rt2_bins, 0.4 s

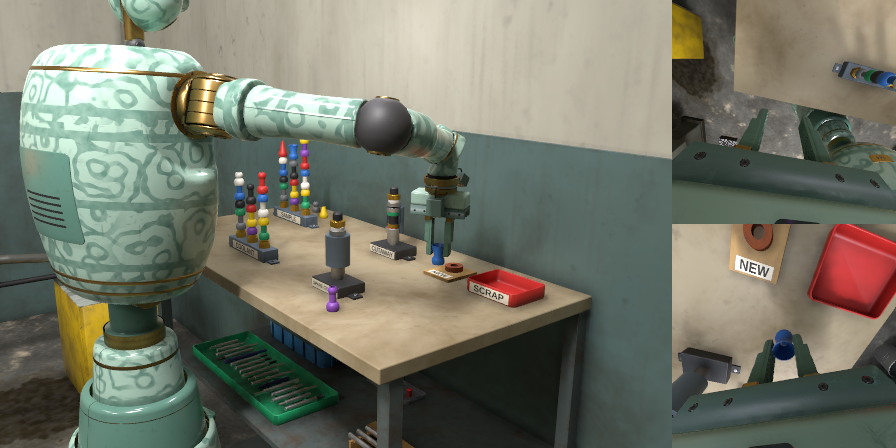R 408 -488 947, -1 0 -100, 25 -97 -1, 25. L 349 277 1086, 0 1 -100, -26 -97 -1, 44. Base. Camera -742 -1181 1347, 74 62 -25, 64 -77 -1

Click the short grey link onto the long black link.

0 128 128 130 128 128 128 255 128 128 128 128 128 128 153 128 128 128
